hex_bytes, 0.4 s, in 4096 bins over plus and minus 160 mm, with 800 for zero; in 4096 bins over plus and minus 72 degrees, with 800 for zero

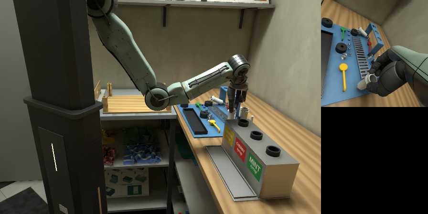R 358 387 994, 3 100 4, 48 -4 88, 26, tips 19 32 149, 31 74 150, 8 80 150, -13 48 80. Base. Camera 533, 1 37 93, 100 -3 0

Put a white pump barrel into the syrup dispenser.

7FD80775E800800800F1F8188CE7C67F17BE7DF7FB7997D98008017B8800800800
